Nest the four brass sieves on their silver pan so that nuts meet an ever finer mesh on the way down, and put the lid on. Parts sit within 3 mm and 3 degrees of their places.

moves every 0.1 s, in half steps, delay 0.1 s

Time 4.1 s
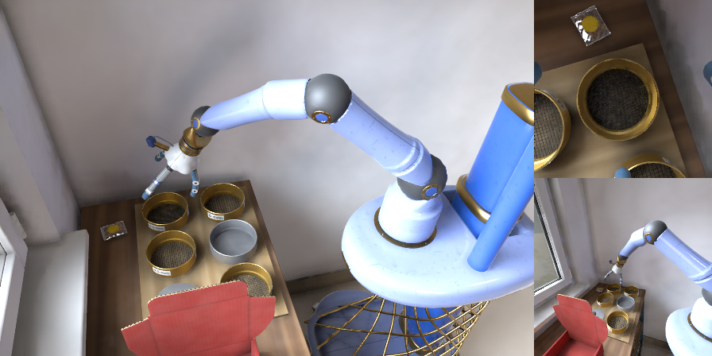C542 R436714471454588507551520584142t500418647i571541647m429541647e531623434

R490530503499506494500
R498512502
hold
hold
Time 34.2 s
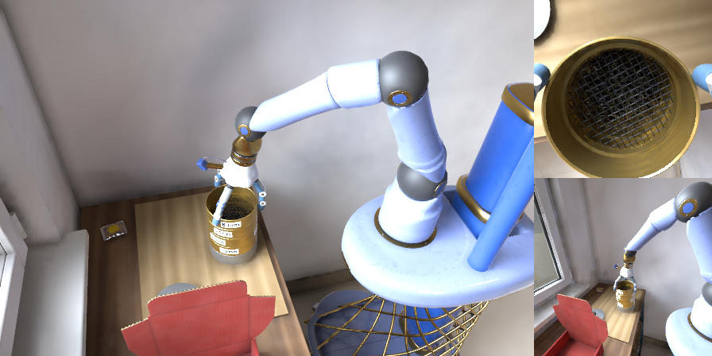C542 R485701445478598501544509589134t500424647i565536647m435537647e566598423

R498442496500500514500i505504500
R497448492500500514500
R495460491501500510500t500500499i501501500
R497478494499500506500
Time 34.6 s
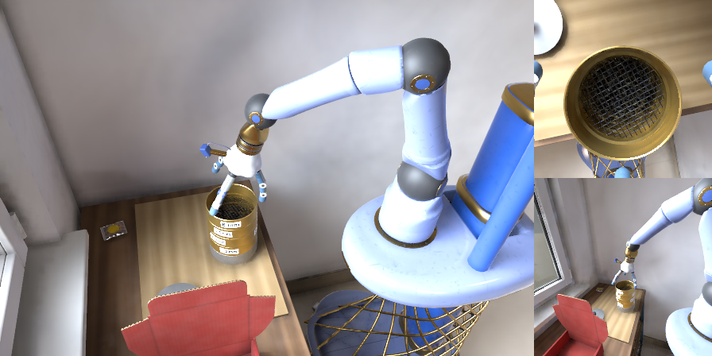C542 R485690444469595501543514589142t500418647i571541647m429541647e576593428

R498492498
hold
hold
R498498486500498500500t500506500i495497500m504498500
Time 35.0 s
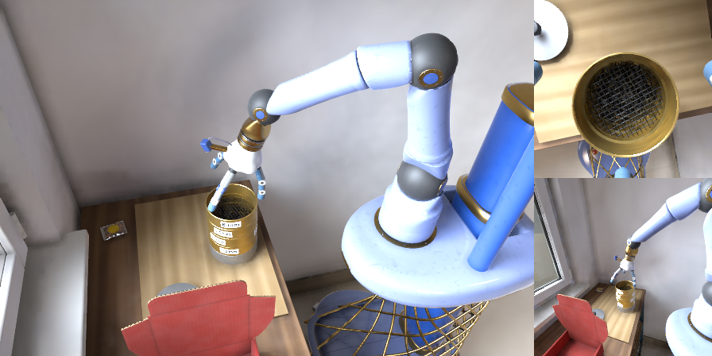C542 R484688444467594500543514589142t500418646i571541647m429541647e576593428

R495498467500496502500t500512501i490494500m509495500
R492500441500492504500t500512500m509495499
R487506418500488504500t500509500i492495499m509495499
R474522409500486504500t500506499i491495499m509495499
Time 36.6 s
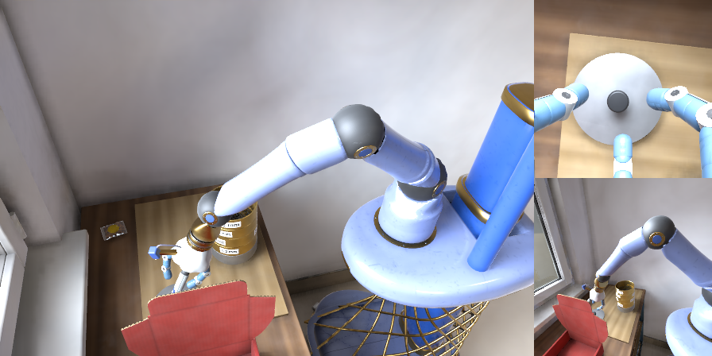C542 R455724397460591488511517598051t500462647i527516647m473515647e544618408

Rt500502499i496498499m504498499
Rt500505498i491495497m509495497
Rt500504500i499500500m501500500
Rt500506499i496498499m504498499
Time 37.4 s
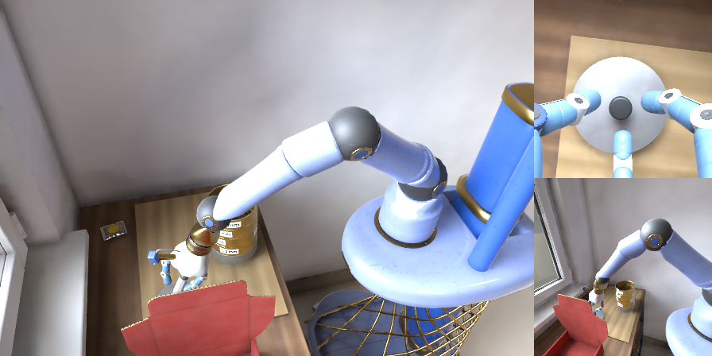C542 R454727397460591487510518598041t500470647i524514647m476514646e542619408

R500540498t500501500
R500542500500500498500
R500538502
R500530498
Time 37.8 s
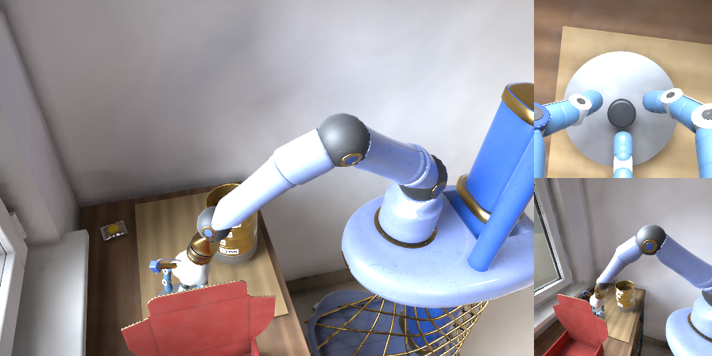C542 R454736397461591488511518598041t500471647i524514647m476514646e538623408

R500518500
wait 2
Rm497502502
hold
Rt500504500i496498500m501500502
Rt500505500i495497500m502499501
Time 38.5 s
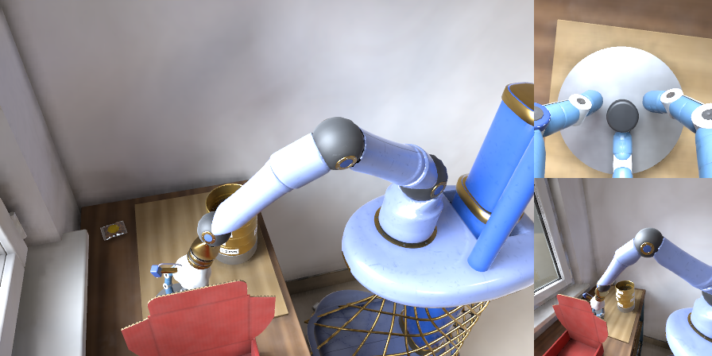C542 R454738397461591487511518598039t500471647i524514647m477512646e537625409

Rt500505500m503499501
Rt500505500i495497500m503499501
Rt500505500i495497500m503499501
Rt500505500i495497500m503498501
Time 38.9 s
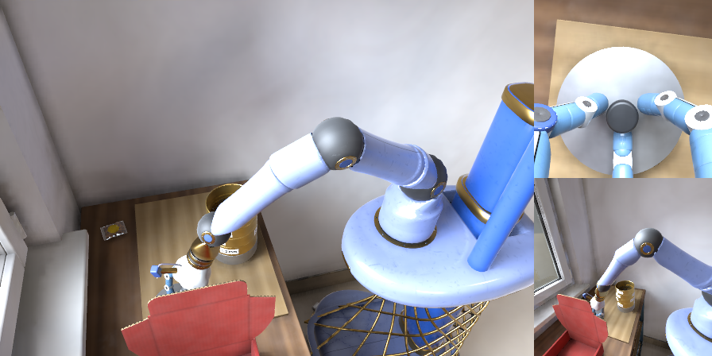C542 R454738397461591488511518598027t500478647i518511647m482510646e537625409

Rt500501500i495497500m499501500
Rt500504498i495496497m505497498
Rt500509495i489493493m511494494
Rt500514493i484490490m517490491
R502496500
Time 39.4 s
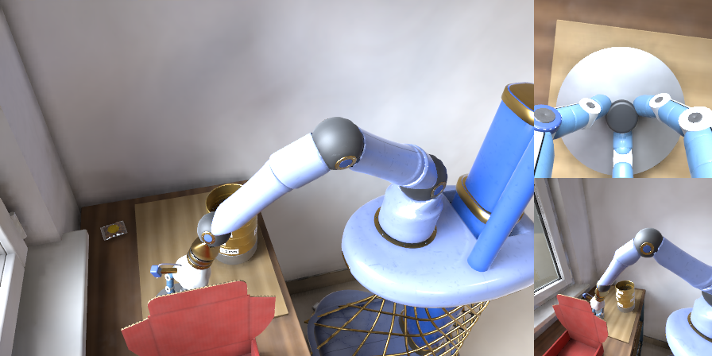C542 R454738397460591488511518598023t500480646i516510646m483510646e537625409

R502482502
R503462506
R509434511500502500500
R514414518500506500500
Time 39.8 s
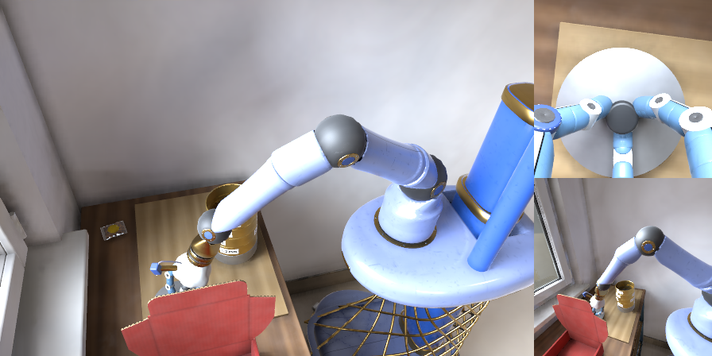C542 R455733398460591487511518598022t500481646i515509646m484509646e541620409

R518404522500508500500
R518402524500510498500
R517400526500510498500
R521402530502510500500
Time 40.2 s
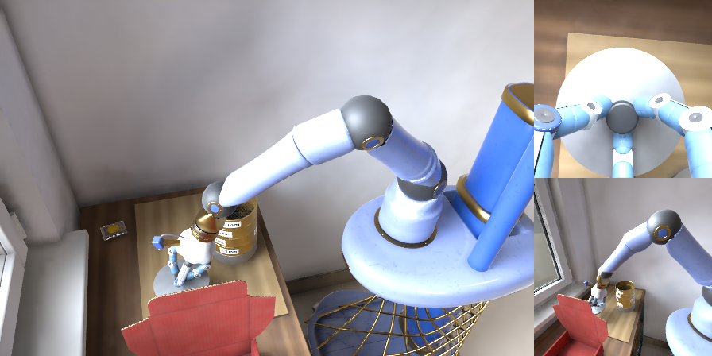C542 R458714402460591489516519597022t500481646i515509646m484509646e552610410

R526406537502510500500
R531412546500512498500
R536424556500512498500
R541440567500514498500
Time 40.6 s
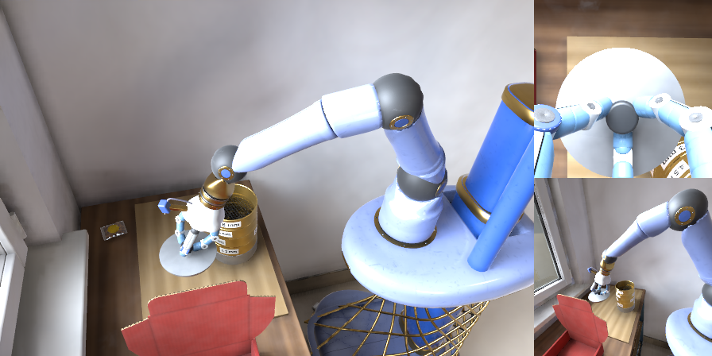C542 R464695410459591492523519595022t500481646i515509646m484509646e564601415

R548460576502514500500
R553478584502514500500
R555492586500514498500
R553500586500516498500
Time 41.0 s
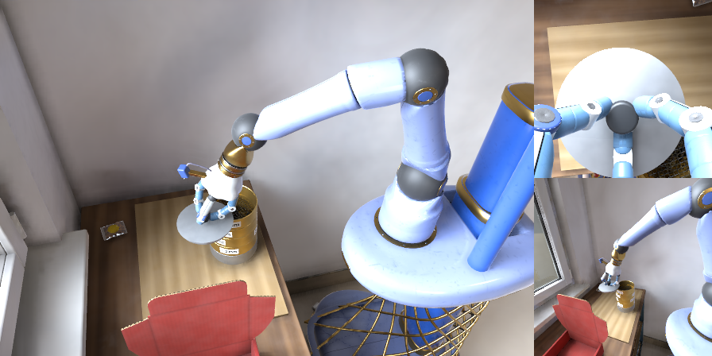C542 R474688426458591496532519593022t500481646i515509646m484509646e574594424

R550504580500514498500
R543504569502512498500
R531502552502508498500
R517502530
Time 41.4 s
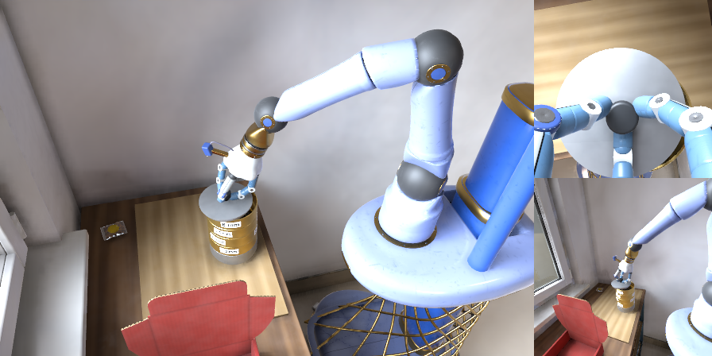C542 R484688442459591500541519590022t500481646i515509646m484509646e581592432

R509502513500502500500
R502500504500502500500
hold
hold
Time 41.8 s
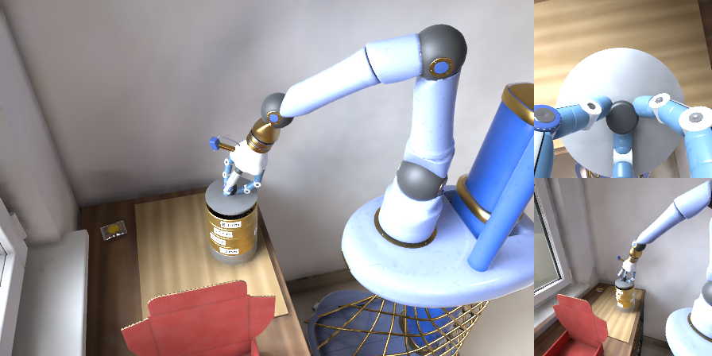C542 R486689445459591501542518589022t500481646i515509646m484509646e581591433

R500504500502500502500
R500510502502500504500
R500516502502500504500
R500520500
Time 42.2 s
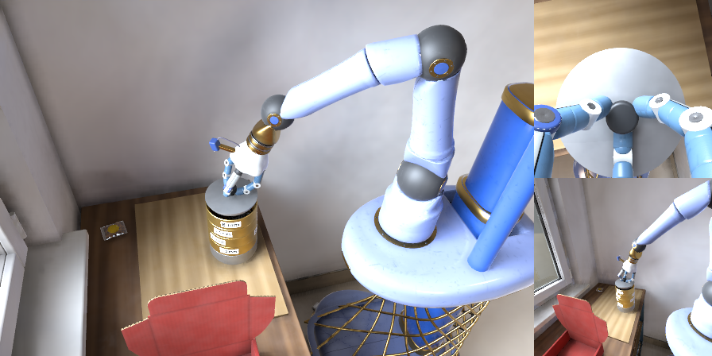C542 R485690445457590501542518589022t500481646i515509646m484509646e581592432

R500518500
R502514500
R502510500
R500508500
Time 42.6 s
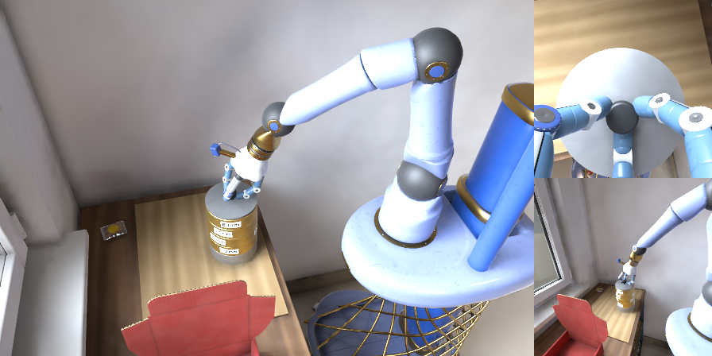C542 R485694445457590502541518589022t500481646i515509646m484509646e579592431

hold
hold
hold
Rt500506497i492495496m508495496
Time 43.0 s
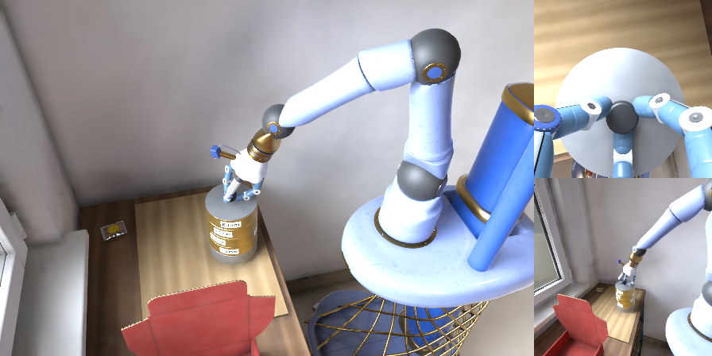C542 R485695445457590502542518589022t500481646i515509646m484509646e578592431

Rt500501500i499500500m501500500
R500498500t500499500i501500500m499500500
R500496500t500499500i501501500m499501500
R500496500t500498500i502501500m498501500
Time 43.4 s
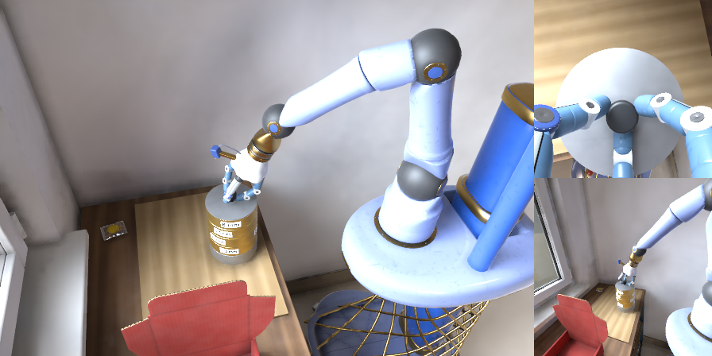C542 R485694445457590502541518589026t500479646i517510647m482510646e578592431

R500494500t500498500m498501500
R502486500t500492500i508504500m493504500
R502474500t500486500i513507500m486508500
R510452499t500482500i516509500m483510500
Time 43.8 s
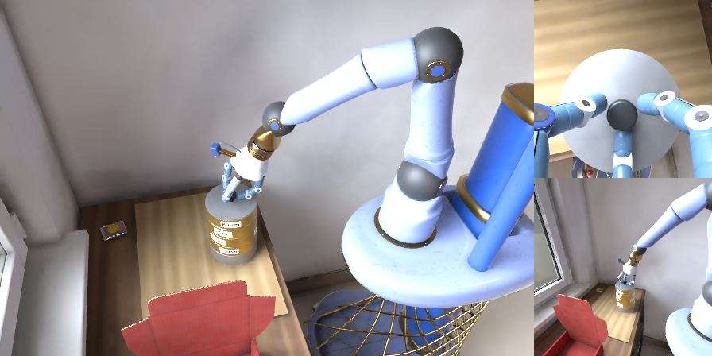C542 R486691445457590502541518589041t500471647i524514647m475514647e581592432

R516434498t500484500i516509500m485509500
R524424499m491505500
R528422499m496502500
R528426501
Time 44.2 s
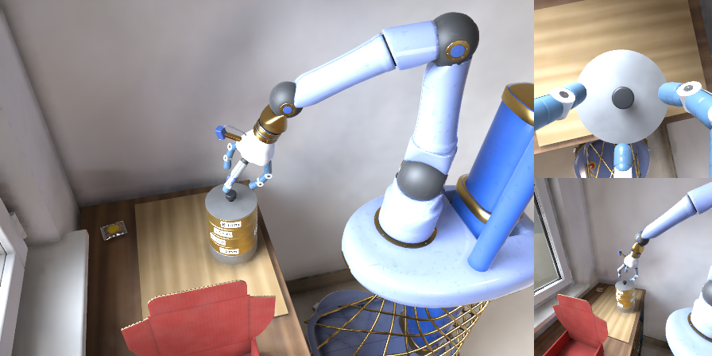C542 R490677444456590501541519589074t500455647i539522647m461522647e593590448

R526434501
R520452500e530506543
R514468500
hold
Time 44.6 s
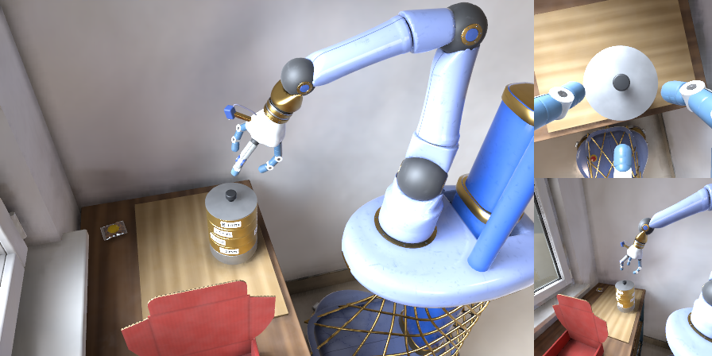C542 R495666445456590501541519589075t500455647i539523647m461522647e600591459

R502496500
hold
hold
hold
